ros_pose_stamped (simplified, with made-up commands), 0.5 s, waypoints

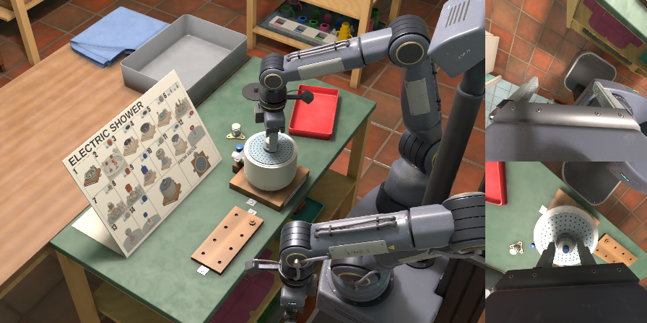R 413 -11 161, 0 0 -100, -64 76 0, 43. L 129 370 113, 0 0 -100, 42 -91 0, 110. Base. Camera -177 1031 1277, 39 -59 -71, -84 -55 0
right_pose: {position: {x: 0.4134, y: -0.0106, z: 0.1611}, orientation: {x: 0.343, y: -0.939, z: 0.000, w: 0.001}}
right_gripper: {position: 0.0434}
left_pose: {position: {x: 0.1293, y: 0.3704, z: 0.1125}, orientation: {x: 0.977, y: 0.215, z: -0.001, w: 0.001}}
left_gripper: {position: 0.1100}
base: {forward: 0.0000, left: 0.0000, turn_left: 0.000}

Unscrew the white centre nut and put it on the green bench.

right_pose: {position: {x: 0.4143, y: -0.0109, z: 0.1616}, orientation: {x: 0.394, y: -0.919, z: 0.001, w: 0.001}}
right_gripper: {position: 0.0003}
left_pose: {position: {x: 0.1292, y: 0.3703, z: 0.1126}, orientation: {x: 0.977, y: 0.215, z: -0.001, w: 0.001}}
base: {forward: 0.0001, left: 0.0001, turn_left: 0.001}
